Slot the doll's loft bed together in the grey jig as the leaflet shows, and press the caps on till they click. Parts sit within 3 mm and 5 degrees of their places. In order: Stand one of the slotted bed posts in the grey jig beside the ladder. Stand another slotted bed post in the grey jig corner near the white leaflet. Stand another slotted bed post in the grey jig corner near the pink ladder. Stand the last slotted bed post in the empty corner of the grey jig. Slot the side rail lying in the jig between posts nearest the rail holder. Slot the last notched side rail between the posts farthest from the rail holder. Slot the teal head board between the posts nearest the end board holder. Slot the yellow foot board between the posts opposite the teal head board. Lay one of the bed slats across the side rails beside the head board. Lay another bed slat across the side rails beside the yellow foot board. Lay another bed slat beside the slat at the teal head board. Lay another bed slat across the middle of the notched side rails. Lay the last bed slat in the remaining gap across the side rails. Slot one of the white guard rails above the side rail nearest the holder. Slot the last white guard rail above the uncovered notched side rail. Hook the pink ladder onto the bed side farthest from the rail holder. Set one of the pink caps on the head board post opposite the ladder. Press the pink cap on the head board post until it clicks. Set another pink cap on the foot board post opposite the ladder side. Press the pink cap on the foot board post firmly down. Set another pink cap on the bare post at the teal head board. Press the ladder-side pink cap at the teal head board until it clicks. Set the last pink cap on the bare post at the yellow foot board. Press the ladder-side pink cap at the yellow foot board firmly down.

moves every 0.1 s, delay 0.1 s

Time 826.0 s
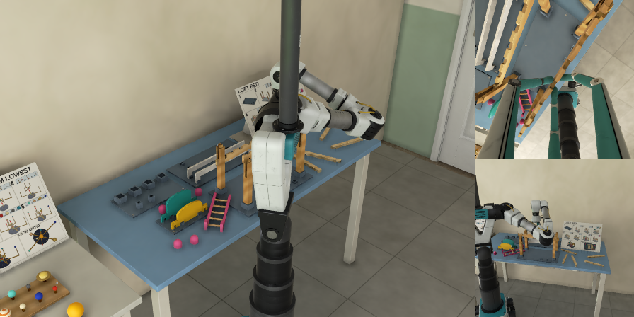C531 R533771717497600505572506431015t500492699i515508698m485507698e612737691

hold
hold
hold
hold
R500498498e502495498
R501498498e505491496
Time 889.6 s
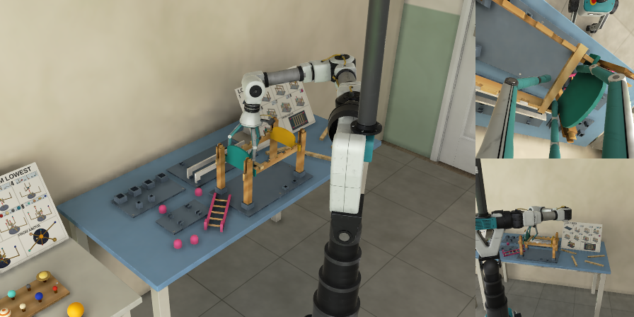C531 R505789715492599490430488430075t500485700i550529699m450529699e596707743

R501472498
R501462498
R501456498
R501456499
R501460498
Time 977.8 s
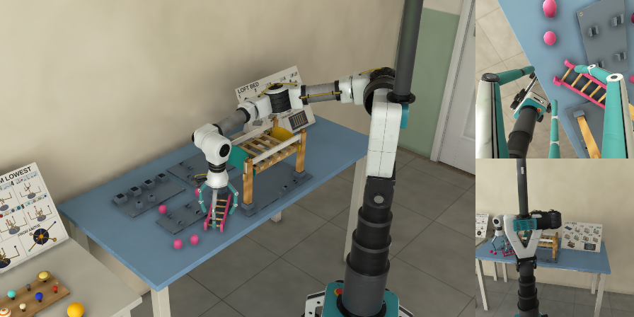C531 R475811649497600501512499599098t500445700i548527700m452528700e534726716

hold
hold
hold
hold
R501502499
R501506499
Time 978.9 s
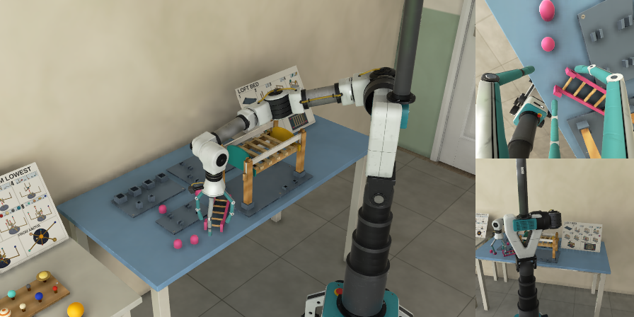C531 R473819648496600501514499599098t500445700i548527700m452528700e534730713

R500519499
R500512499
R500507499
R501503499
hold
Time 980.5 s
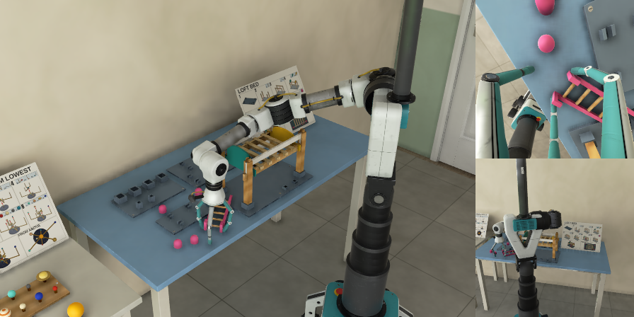C531 R472828648496600501514499599083t500445700i540523699m461520699e535734711

hold
hold
R500496499
R501491499
R501482499
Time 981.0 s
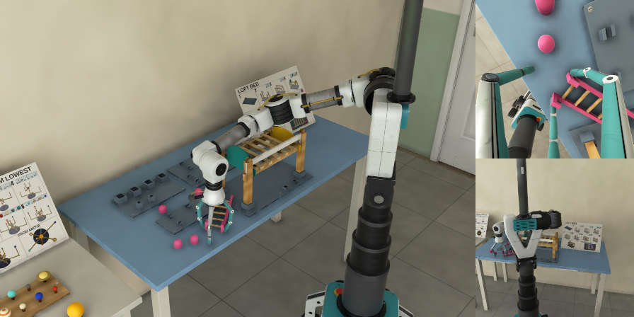C531 R472827648496600501514499599084t500445700i536523699m458520699e535734711

R501473500
R501463502
R501455504501500499500
R502449508
R503447511502500499500
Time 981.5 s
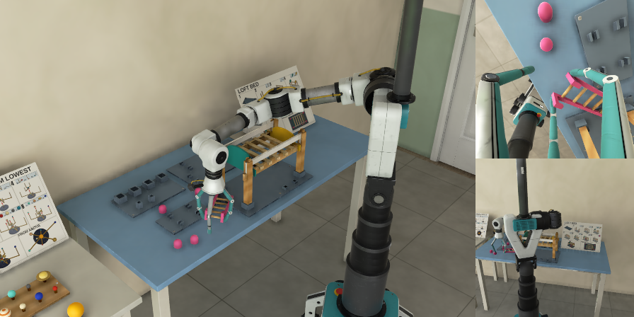C531 R472814650496600501514499599084t500445700i536523699m458520699e534728714

R504447515503500499500
R504447518504500498500
R505449522505501498500
R505451525506501497500
R506453528506500497500
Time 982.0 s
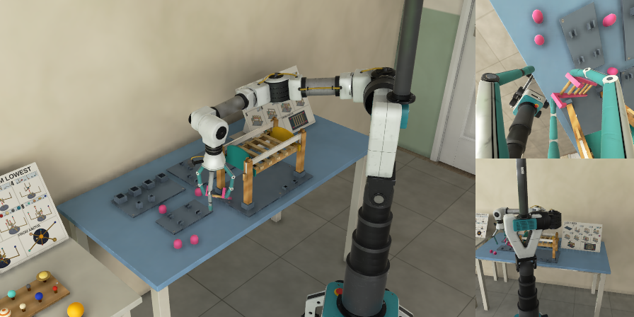C531 R474793657497600506514495599084t500445700i536523699m458520699e533716721

R506455530507500497500
R506458530507500497500
R506462530507500497500
R506468528507500497500
R505473525506500497500
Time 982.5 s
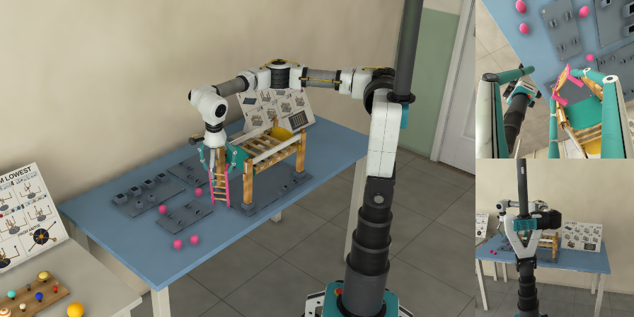C531 R476776671501599515514485598083t500445700i536523699m458520699e534705726

R504480519505500498500
R503485514504500499500
R503490509503500499500
R502493506
hold
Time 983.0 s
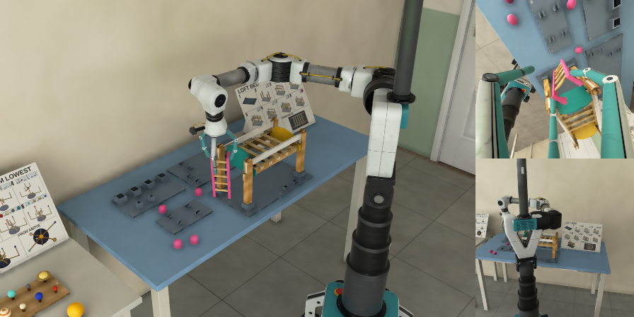C531 R478769678503598520514479597084t500445700i536523699m458520699e535700729

hold
hold
hold
R501495498
R501489498
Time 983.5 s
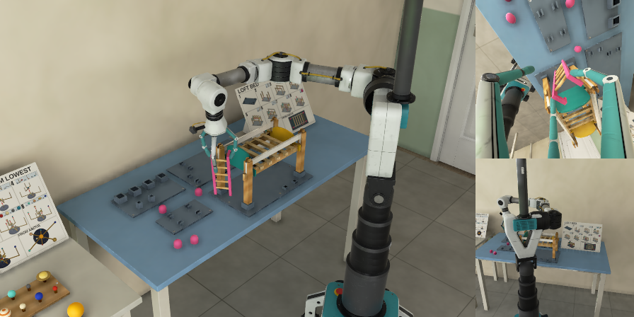C531 R478768679504598521514479597084t500445700i536523699m458520699e535700730

R501478498e501483499
R501467499e501473497
R501454499e503459495
R501445499e505452493
R501439498e507451491
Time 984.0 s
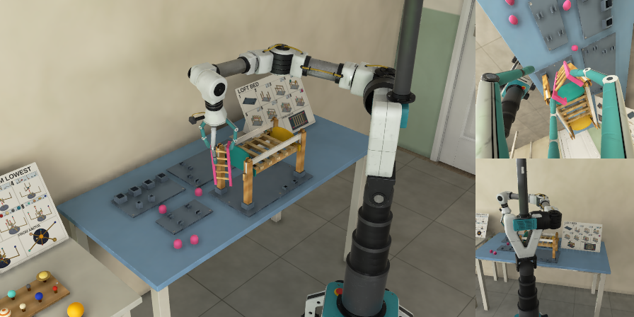C531 R478757679504598521514479597084t500445700i536523699m458520699e536692729

R501434498e509451489
R501432498e511451487
R502431498e513450484
R508433497500499499500e516450485
R515437495500498499500e519453489
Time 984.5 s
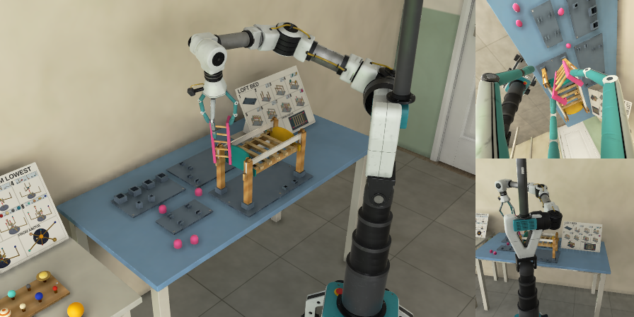C531 R478730679504598521514479597084t500445700i536523699m458520699e540671725

R529444492498494498500e523456499
R543452490496489497500e526462511
R558462490492483495500e531466526
R568472492489477493500e531478539
R573485498486471492500e530493552
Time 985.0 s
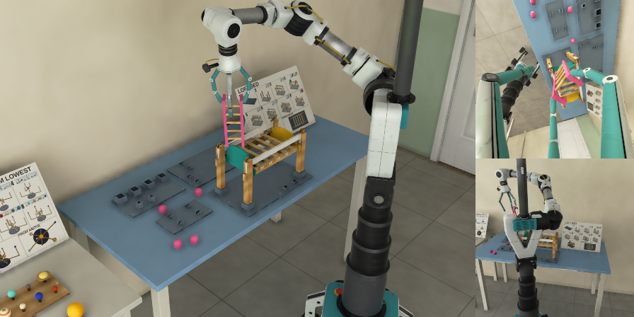C531 R493710675505599516499484599084t500445700i536523699m458520699e550652726

R575498505484466491500
R572513513482463492500
R569526520482462493500
R565539529482464495500e531550575
R561549536483468497500e539555574
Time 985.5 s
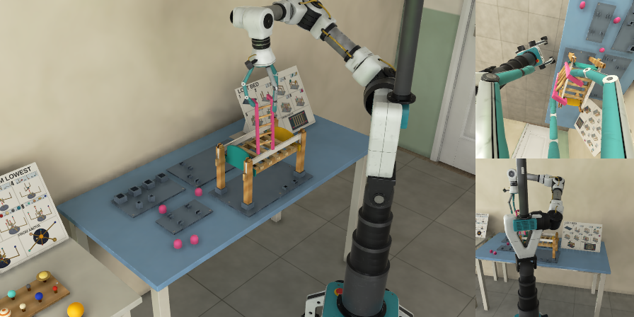C531 R522713678511599497452508587084t500445700i536523699m458520699e562656750

R556557544486475498500e548557571
R552561551490482499500e555557564
R547562556494489499500e562554557
R541561558e566551549
R534559556e566543539
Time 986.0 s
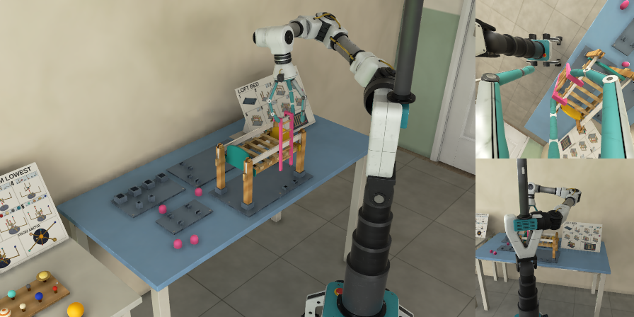C531 R544736698515598485428521567084t500445700i536523699m458520699e581677778

R526556552
R519550543
R514542533
R509533522
R505524513
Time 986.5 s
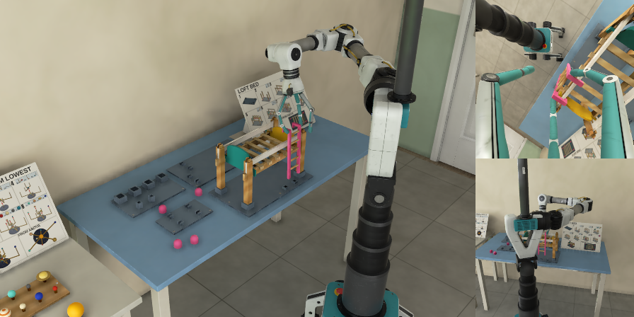C531 R554758717516597484428523566084t500445700i536523699m458520699e604693790

R503516506
R501509502
R501505500
R500503499
R500502499
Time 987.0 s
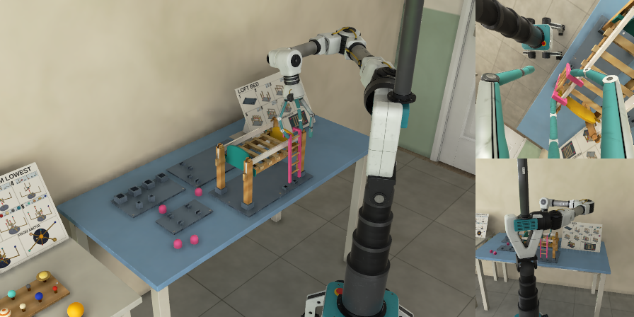C531 R555764720516597484428522566084t500445700i536523699m458520699e608696791

R499502499
R499502500
R499503501
R499503501
R498502501
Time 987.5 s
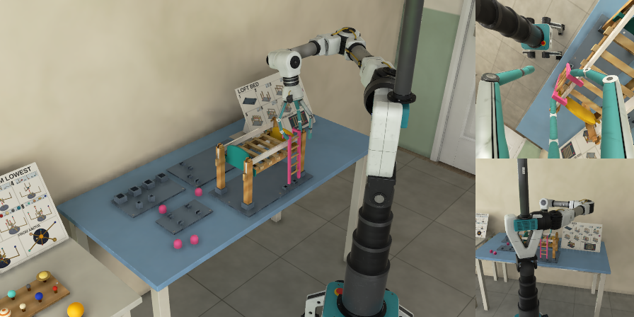C531 R554766721516598484428522566084t500445700i536523699m458520699e608697791

R498502501
R498502501
R499502500
R499502500
R500503500
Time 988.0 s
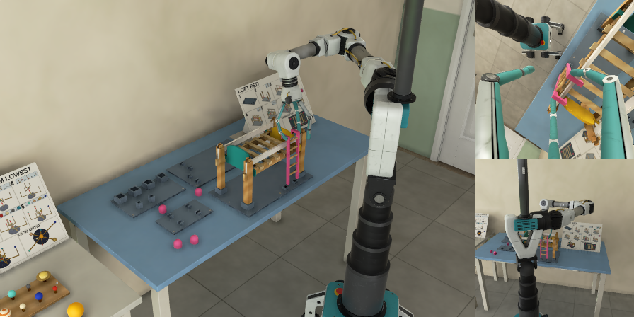C531 R553767722516598484428522566084t500445700i536523699m458520699e608697791

R500503499
R501503499
R501502499
R501502499
R500502499
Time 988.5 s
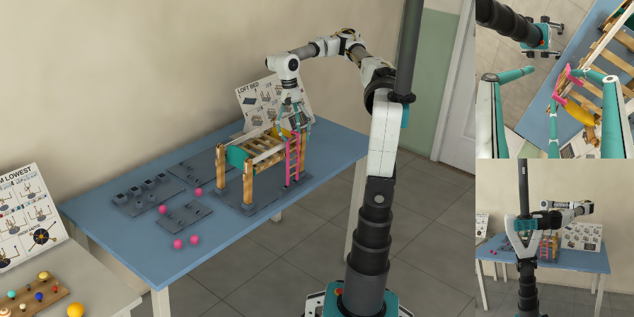C531 R553769722516598484428522566084t500445700i536523699m458520699e608698791

hold
hold
R501499498
hold
hold
hold
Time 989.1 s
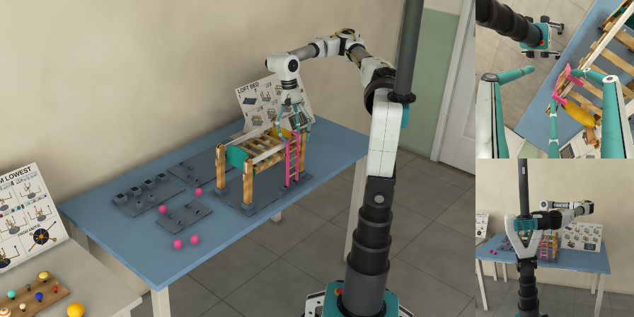C531 R553769722516598484428522566084t500445700i536523699m458520699e608698791

R501499498502500501500
R501499498503500503500
R502499498503500503500
R502499498503500503500
hold
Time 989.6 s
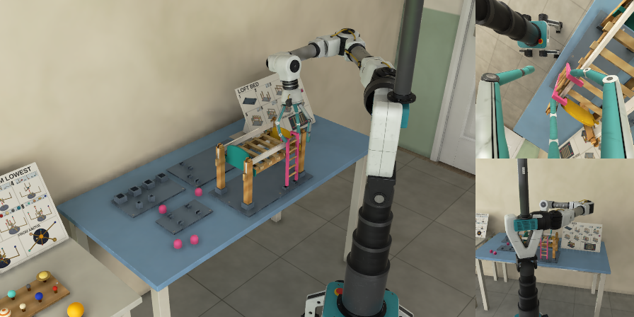C531 R553770722514598487428519566084t500445700i536523699m458520699e608698791

hold
hold
hold
hold
R501500498501500501500
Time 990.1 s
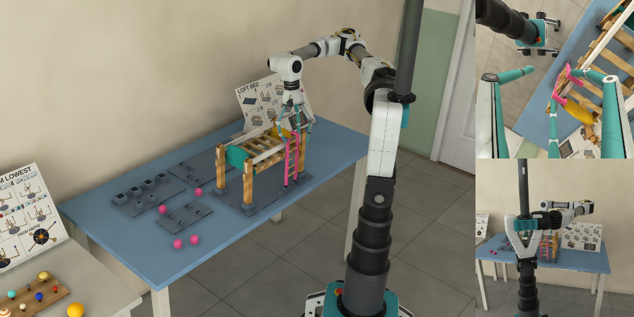C531 R553770722512599488427517567084t500445700i536523699m458520699e608697791

hold
hold
R500499498501500501500
hold
R500499498501500501500
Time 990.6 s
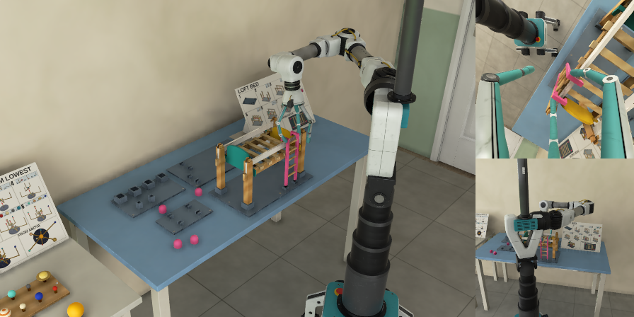C531 R553770722511599489427516567084t500445700i536523699m458520699e608697791

hold
hold
hold
hold
hold
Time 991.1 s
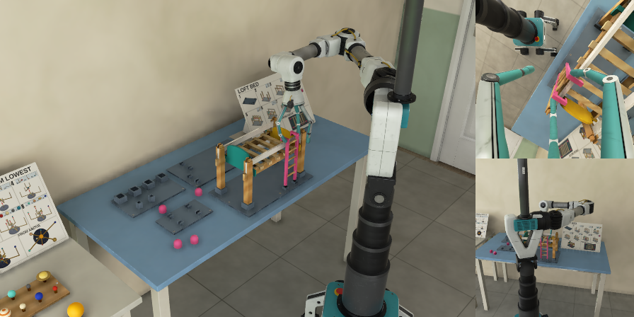C531 R553770722511599490427515567084t500445700i536523699m458520699e607697791

R501500499
R501500499500500499500
hold
hold
R501499498499500500500
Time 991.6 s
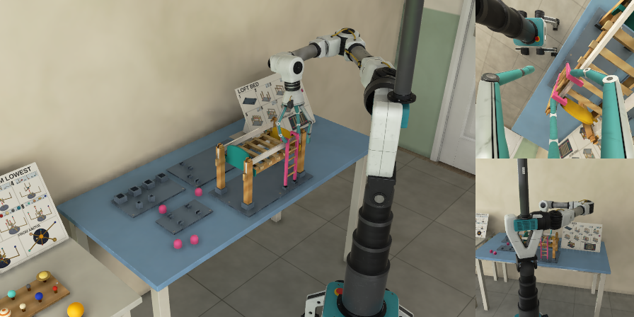C531 R553770722511599490427515567084t500445700i536523699m458520699e607697791

hold
hold
hold
hold
R500499499
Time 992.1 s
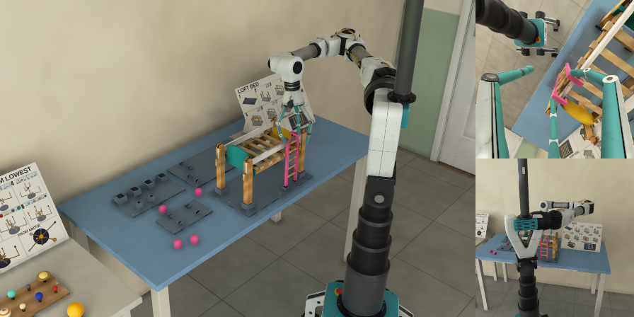C531 R553770722511599489427516567084t500445700i536523699m458520699e608698791

hold
hold
R501499499
R501499499
hold
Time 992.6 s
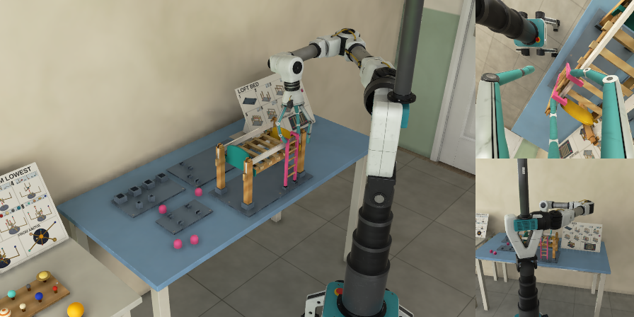C531 R553770722511599489427516567084t500445700i536523699m458520699e608698791

hold
hold
R500499499
R500499500
hold
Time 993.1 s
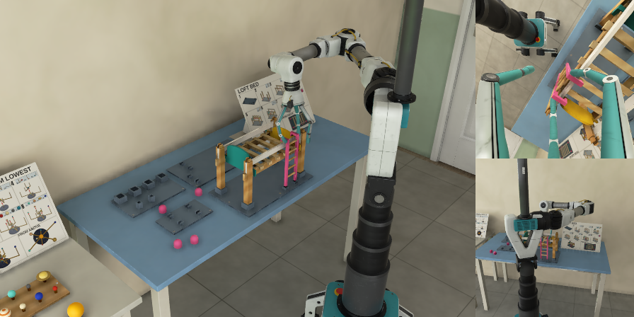C531 R553771722511599489427516567084t500445700i536523699m458520699e608698792

R500500500
hold
hold
R501501499
R501503498
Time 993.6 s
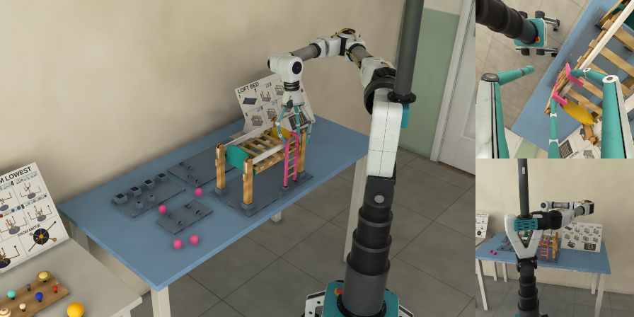C531 R553771722511599489427516567084t500445700i536523699m458520699e608698792

R501505498
R501505498
R501505499
R501505499
R501505499
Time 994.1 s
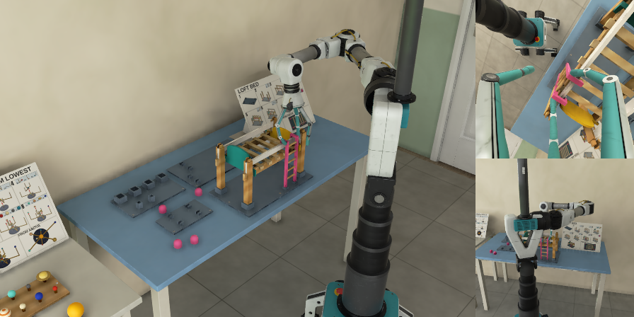C531 R553773722511599489427516567084t500445700i536523699m458520699e608699792

hold
hold
hold
Rt500491500i519511500m481511499
hold
Rt500493500i519510500m481510499
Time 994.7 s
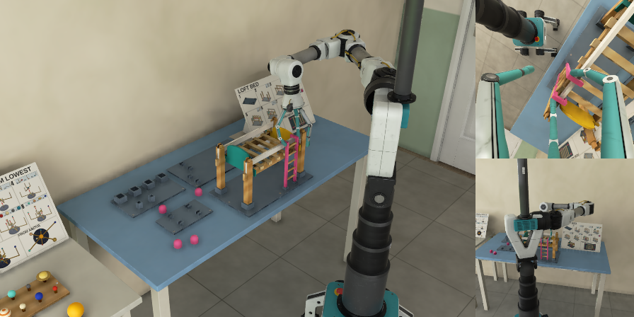C531 R553774722511599489427516567088t500442700i537525699m456522699e608699792

Ri512506499m484511498
Ri504501500m487510498
Ri499499500m491509499
Rm498507501
Rm505505503
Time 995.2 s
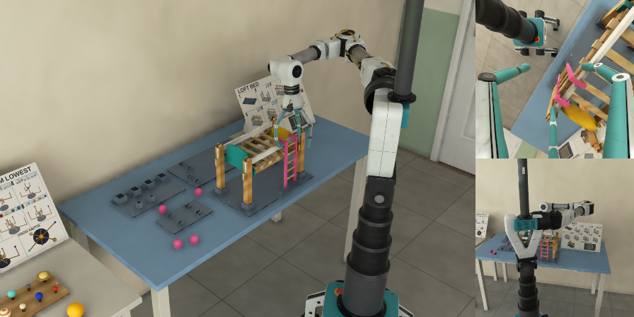C531 R553774722511599489427516567125t500435700i557534699m432534698e608699792

Rm511503503
Rm516501502
Rm516500500
Rm509501499
Rm498500497
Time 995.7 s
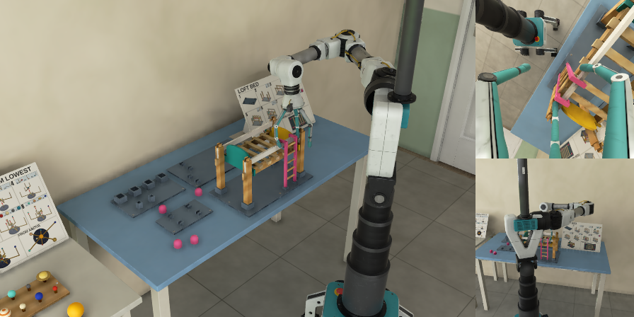C531 R553774722511599489427516567114t500435700i556534699m449532701e608699792

Rm487500496
R500497498t500505500i495495501m502497500
R500495498t500511500i490493501m511494501
R501491498t500512500i490493500m514495501
R501485499t500512500i490494500m511495500
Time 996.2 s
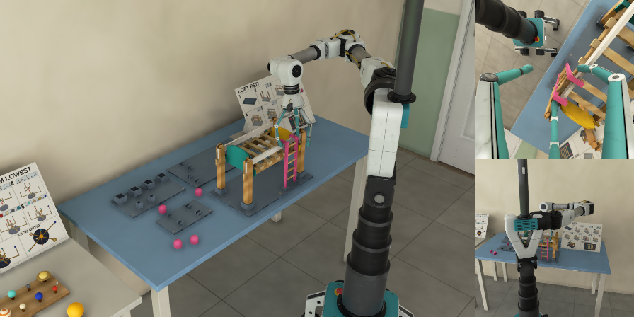C531 R553774722511599489427516567099t500444700i549528700m452527699e608699792

R499479497t500512500i490494500m511494500
R495473495t500512500i490494500m510494500
R488471489t500512500i490494500m510494500
R479472483t500512500i490494500m510494500
R472479477t500502500i498499500m502499500
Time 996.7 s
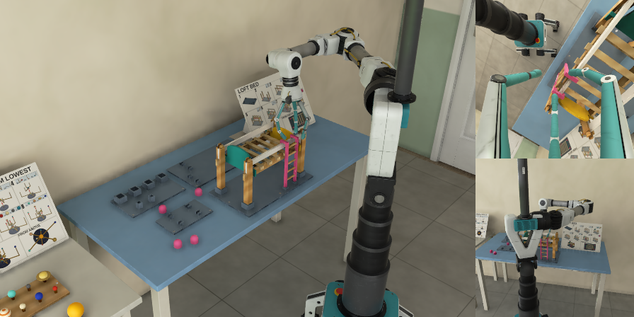C531 R550765721511599489427516567062t500463700i533519700m468518699e606697791

R468489474t500510497i487493497m512493497
R469497476t500503500i498499500m502499500e465491487
R475501480i497498501m502499501e472494488
R482501485t500508499i490494498m510494498e482496492
R489501490t500500501i499499500m499500500e490501496
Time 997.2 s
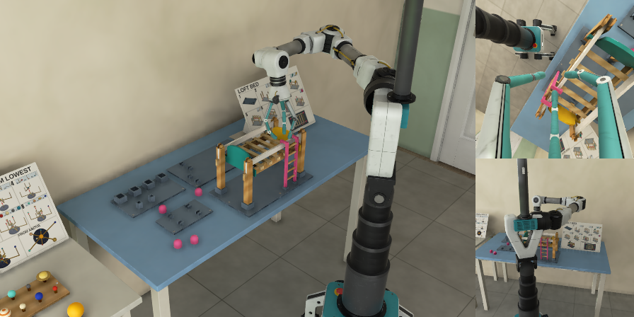C531 R538762712512599489427516567046t500471699i526515700m475514699e590692786

R494500494t500498501m497502501
Rt500495501
hold
hold
hold
B500501500
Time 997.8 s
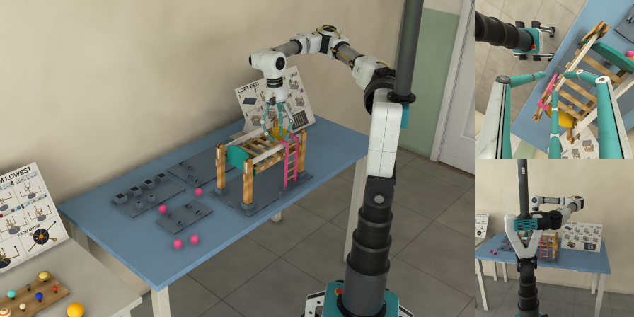C531 R536762710511599489427516567045t500471700i525514699m475515700e586692784

B504506500
B510516500
B516528500
B522538500
B528547499
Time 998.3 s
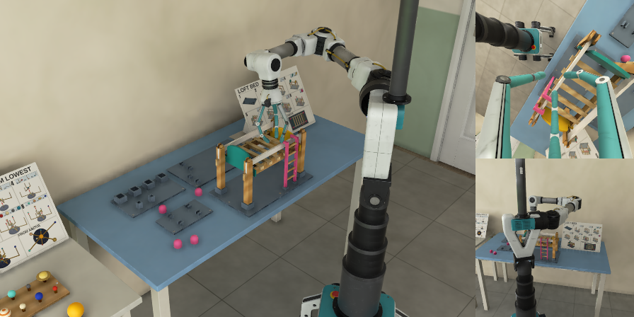C531 R529762705511599488427516567045t500471700i525514699m475515700e580692779

B531552499
B533554500
B533553500
B532551500
B528546500
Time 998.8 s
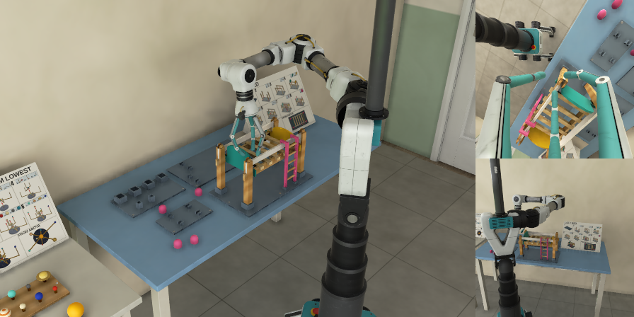C531 R505762680511599489427516567045t500471700i525514699m475515700e558692756

B524538500
B518529500
B511518500
hold
R503499502500500500500
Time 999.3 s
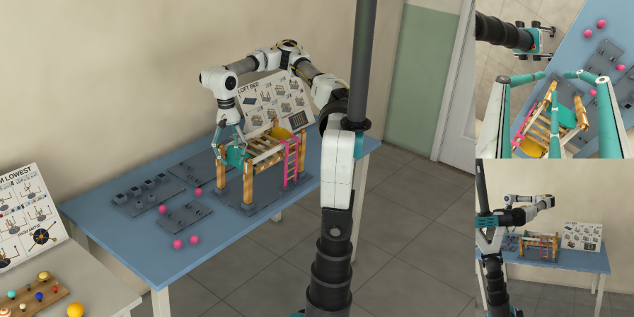C531 R492762667512599489427516567045t500471700i525514699m475515700e544692742

hold
hold
hold
hold
hold
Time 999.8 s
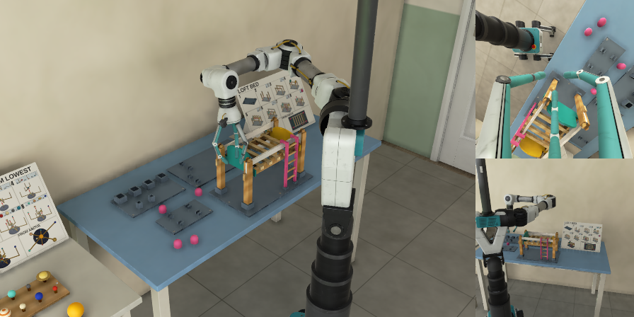C531 R493762669512599489427516567045t500471700i525514699m475515700e544692742

hold
hold
hold
R497503496500499500500
R491508491501498501500
R480518483501496502500
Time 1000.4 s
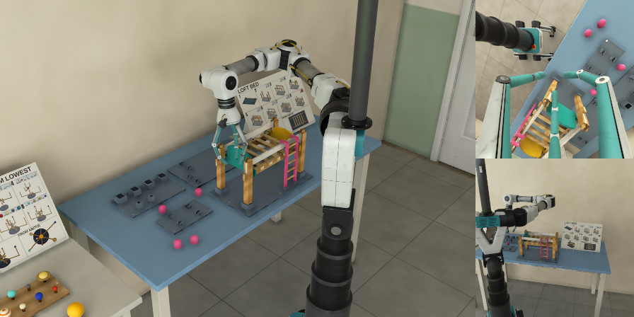C531 R492762668512599489427516566045t500471700i525514699m475515700e543692742

R470528476502494503500
R458539467502491504500
R449547461502489505500
R442554455502488505500e441520456
R438558452503487506500
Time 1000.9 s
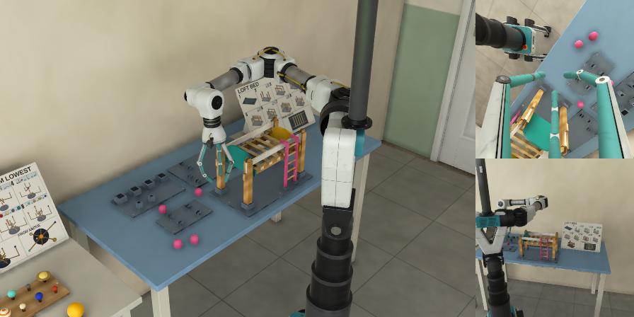C531 R476777657509599493420512558045t500471700i525514699m475515700e527696733

R438560452503487506500
R441560454503488506500
R448558460503489506500
R455555466503491506500
R465549473502493505500
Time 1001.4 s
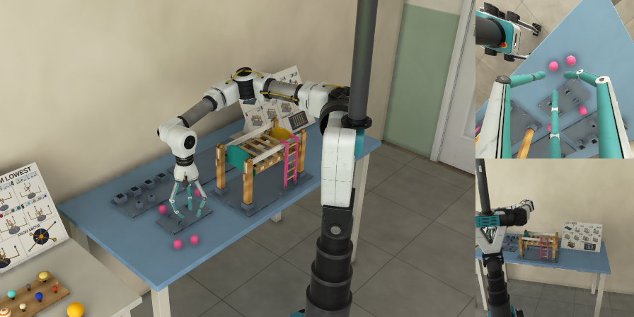C531 R452801639504600498410504544045t500471700i525514699m475515700e504707710

R474542480502494504500
R483532487
R490524492
R495515495
R499509498
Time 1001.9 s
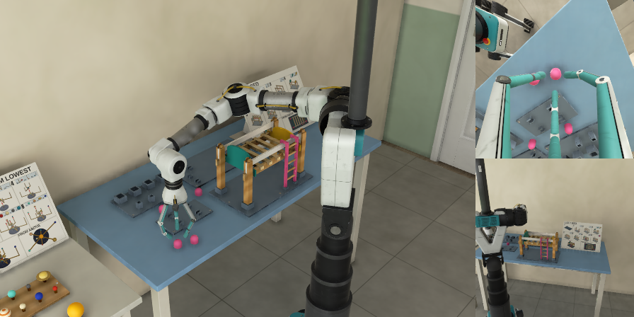C531 R442817633501600500408500538045t500471700i525514699m475515700e497717697

R500504499
hold
hold
hold
R501502499
R501505499
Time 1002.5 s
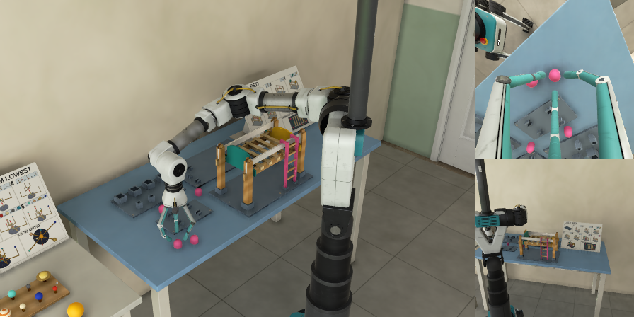C531 R442819632500600500407500538045t500471700i525514699m475515700e497718696

R501512499
R501517498500499500500
R501518498
R501515499
R500510499
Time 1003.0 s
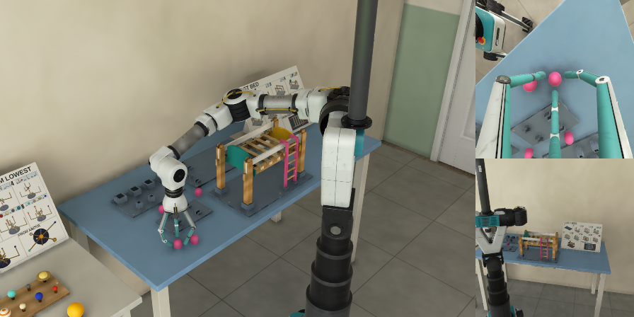C531 R442825632500600500407500537045t500471700i525514699m475515700e497721695

R501506499
R501503499
hold
hold
hold
Rt500503500i498499500m503498500
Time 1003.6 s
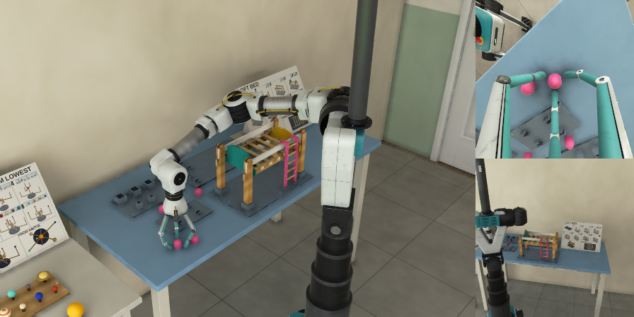C531 R442827632500600500407500537045t500471700i525514699m475515700e497723695

Rt500509500i493496500m508495500
Rt500502499i498499499m503498499
Rt500507498i491495497m509495497
Rt500504500i497498500m503498500
Rt500503501i498499501
